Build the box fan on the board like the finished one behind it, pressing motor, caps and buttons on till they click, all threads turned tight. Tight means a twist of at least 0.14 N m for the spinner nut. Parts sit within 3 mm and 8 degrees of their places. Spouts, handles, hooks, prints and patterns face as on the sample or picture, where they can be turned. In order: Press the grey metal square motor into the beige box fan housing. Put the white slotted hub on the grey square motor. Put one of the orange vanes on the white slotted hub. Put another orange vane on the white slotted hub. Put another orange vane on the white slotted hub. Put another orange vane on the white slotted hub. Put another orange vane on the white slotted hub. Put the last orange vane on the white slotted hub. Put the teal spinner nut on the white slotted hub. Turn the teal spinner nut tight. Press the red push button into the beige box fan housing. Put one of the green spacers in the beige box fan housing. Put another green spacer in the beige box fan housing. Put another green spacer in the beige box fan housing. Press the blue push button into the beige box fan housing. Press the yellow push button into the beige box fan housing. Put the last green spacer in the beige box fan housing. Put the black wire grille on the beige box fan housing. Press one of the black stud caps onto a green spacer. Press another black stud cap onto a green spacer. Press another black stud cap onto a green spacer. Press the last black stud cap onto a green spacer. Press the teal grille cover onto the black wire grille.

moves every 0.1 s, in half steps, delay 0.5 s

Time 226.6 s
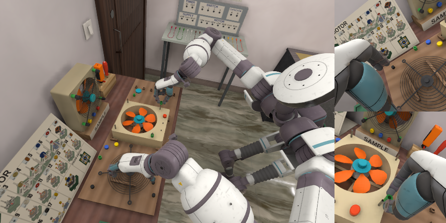C548 R509679430497599486402500519000t521544653i524574654m509555579e585633537 L484670317500600500599500483119t522514652i530370654m506370654e600642246

R500510500499500502500
R502512501
R502512501
R500512500
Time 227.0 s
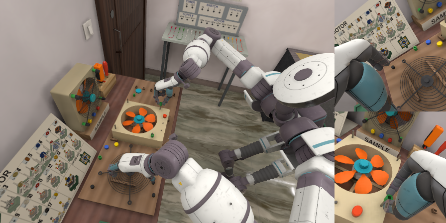C548 R509680429497599486402500519000t521544653i524574654m509555579e584633537 L484669318500600500599500483119t522514652i530370654m506370654e600642246

R498512499
R500512500
R500510500
R500510500
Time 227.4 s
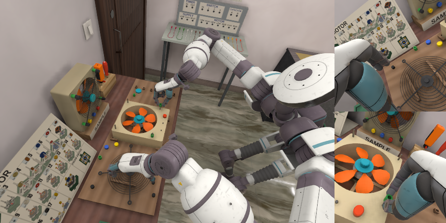C548 R509682428496599485402499519001t522544653i524574654m509556578e584634537 L484669318500600500599500483119t522514652i530370654m506370654e600642246

R500512500
R500512500
R500512500
R500512500
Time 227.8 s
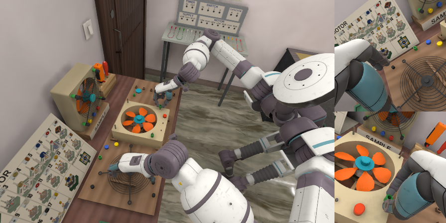C548 R508685428496599486402499519001t522544653i524574654m509556578e584636537 L484670317500600500599500483119t522514652i530370654m506370654e600642246

R500512500
hold
hold
Rt501508498i501492498
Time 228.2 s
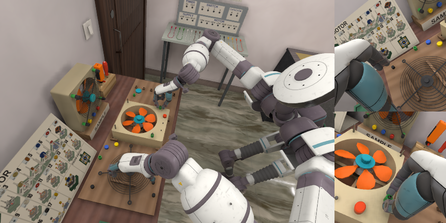C548 R508687428496599486402499520001t522544653i524574654m509556578e583637537 L484669317500600500599500483119t522514652i530370654m506370654e600642246

Rt500503499i500497499
Rt500499500i500501500
hold
Rt501499500i500501500
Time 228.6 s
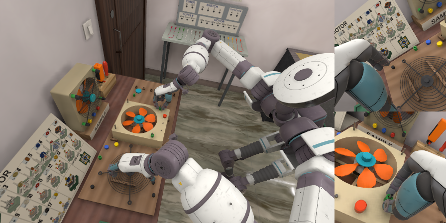C548 R508689428496599485402499519001t522544653i524574654m509556578e583637537 L484669318500600500599500483119t522514652i530370654m506370654e600642246

Ri500501500
Rt500497500i499503500
Rt500494500i499505500m500498503
Rm500499505
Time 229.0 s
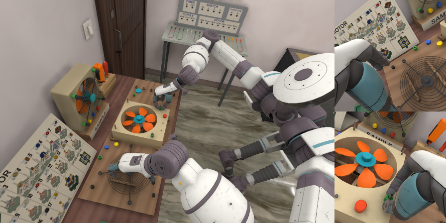C548 R508689428496599486402499519003t522542653i524575655m509556578e583637537 L484669317500600500599500483119t522514652i530370654m506370654e600642246

Rt500496500m500499510
hold
Rm500500504
Rm499500503
Rm499500503
